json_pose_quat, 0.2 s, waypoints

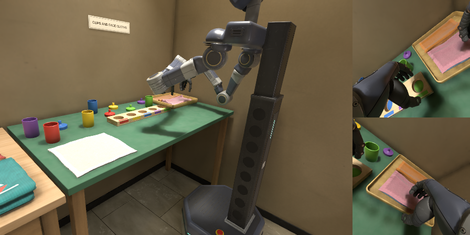R 514 -176 133, -6 4 -100, 100 0 -6, 58, tips 15 10 124, 21 83 126, 4 83 126, -12 84 121, -27 86 109. L 515 25 133, -5 -5 -100, -100 0 5, 58, tips 15 -10 125, 21 -83 125, 4 -83 125, -13 -84 121, -27 -86 109. Base. Camera -361 1023 417, 58 -74 -33, -77 -64 7
{"right": {"position": [0.514, -0.176, 0.133], "rotation": [0.036, -0.708, -0.705, 0.005], "gripper": 0.058, "thumb": [0.015, 0.010, 0.124], "index": [0.021, 0.083, 0.126], "middle": [0.004, 0.083, 0.126], "ring": [-0.012, 0.084, 0.121], "little": [-0.027, 0.086, 0.109]}, "left": {"position": [0.515, 0.025, 0.133], "rotation": [0.036, 0.705, -0.708, -0.003], "gripper": 0.058, "thumb": [0.015, -0.010, 0.125], "index": [0.021, -0.083, 0.125], "middle": [0.004, -0.083, 0.125], "ring": [-0.013, -0.084, 0.121], "little": [-0.027, -0.086, 0.109]}, "base": [0.000, 0.000, 0.000]}

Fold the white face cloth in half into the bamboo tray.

{"right": {"position": [0.513, -0.176, 0.133], "rotation": [0.035, -0.709, -0.705, 0.005], "ring": [-0.013, 0.084, 0.122]}, "left": {"rotation": [0.036, 0.705, -0.708, -0.002]}, "base": [-0.009, 0.039, 0.000]}
